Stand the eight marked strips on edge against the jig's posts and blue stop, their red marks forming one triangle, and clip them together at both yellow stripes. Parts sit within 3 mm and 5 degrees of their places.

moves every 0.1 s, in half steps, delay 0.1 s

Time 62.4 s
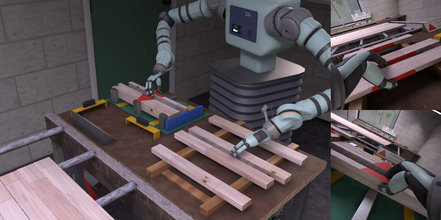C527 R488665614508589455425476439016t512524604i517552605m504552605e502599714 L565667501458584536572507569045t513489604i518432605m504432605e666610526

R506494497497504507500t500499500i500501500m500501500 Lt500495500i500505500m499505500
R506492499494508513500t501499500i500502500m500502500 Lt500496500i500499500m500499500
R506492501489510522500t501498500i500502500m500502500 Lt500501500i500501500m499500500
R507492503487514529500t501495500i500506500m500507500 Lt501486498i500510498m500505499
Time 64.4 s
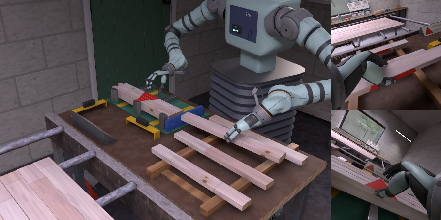C527 R491651603472577443431442457046t513510605i518569605m504569605e511616711 L556653509466583545569490571035t513485605i518437605m503436605e659604518

R536454435486490512500t500499500e498524454 L437464547521494480500
R537460431484490513500e501526447 L432462552523494478500
R539462431484488513500e502526441 L428460557527494477500
R537464431484488515500e502522439 L426462557527492477500
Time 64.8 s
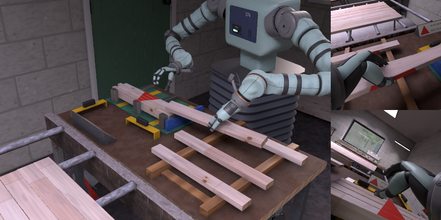C527 R500641585470566431441430459047t513509605i518569605m504569605e511622700 L539645521479577560561463570035t513485605i518437605m503436605e640603510

R537466429482490515500e504520437 L424464557527492477500
R539466429482490513500e505516434 L424466557527494477500
R537466429484488513500 L426468557525494478500
R537466431484488515500 L432472554523492478500
